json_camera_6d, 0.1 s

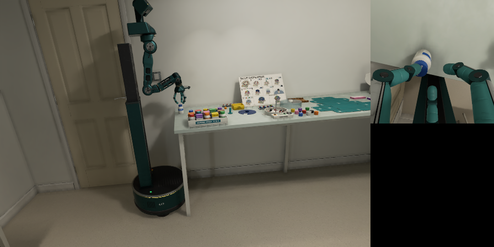R -41 -198 1969, 9 95 30, -23 32 -92, 46, tips 0 -31 152, 27 16 152, -27 16 153. Base. Camera 1396, -9 -95 -31
{"arm": {"position": [-0.041, -0.198, 1.969], "rotation": [0.970, -0.013, -0.243, -0.226, 0.316, -0.921], "gripper": 0.046, "thumb": [0.000, -0.031, 0.152], "index": [0.027, 0.016, 0.152], "middle": [-0.027, 0.016, 0.153]}, "base": [0.000, 0.000, 0.000]}

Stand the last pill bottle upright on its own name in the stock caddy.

{"arm": {"position": [-0.048, -0.203, 1.994], "rotation": [0.984, -0.033, -0.177, -0.157, 0.326, -0.932], "gripper": 0.046, "thumb": [0.000, -0.031, 0.152], "index": [0.027, 0.015, 0.152], "middle": [-0.027, 0.015, 0.153]}, "base": [0.000, 0.000, 0.000]}
